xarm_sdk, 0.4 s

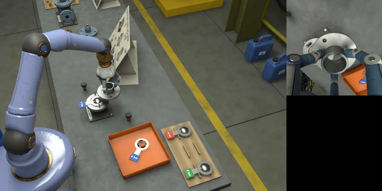R 459 315 161, 0 0 -100, 51 -86 0, 49, tips 0 -31 145, 28 16 146, -30 18 146. Base. Camera 284 -742 1222, 22 65 -73, 95 -32 0
arm.set_servo_cartesian([458.8, 314.7, 161.3, 180.0, -0.2, 30.8])
arm.set_gripper_position(294)
arm.move_thumb(0.0, -30.6, 145.1)
arm.move_index(27.8, 16.5, 145.6)
arm.move_middle(-30.0, 17.7, 146.0)
base.move(0.0, 0.0, 0.0)

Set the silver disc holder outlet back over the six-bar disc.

arm.set_servo_cartesian([399.1, 317.3, 157.2, 180.0, 0.2, 30.9])
arm.set_gripper_position(204)
arm.move_thumb(0.0, 7.4, 123.0)
arm.move_index(-18.9, -9.9, 107.6)
arm.move_middle(18.6, -10.4, 106.5)
